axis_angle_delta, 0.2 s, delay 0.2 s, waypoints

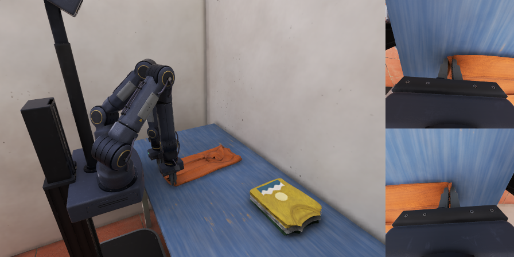R 314 -86 16, 4 4 -100, -99 -10 -4, 3. L 297 74 16, 4 -3 -100, 99 10 4, 9. Base. Camera 61 -980 731, 35 84 -42, 92 -40 -4

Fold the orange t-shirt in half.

right position: 0.2 0.0 0.2; rotation: 0.24 0.96 0.12 0.5; gripper: 0.0
left position: 0.0 0.0 0.1; rotation: -0.84 0.38 -0.38 0.5; gripper: 0.9
base: 0.0 0.0 0.0
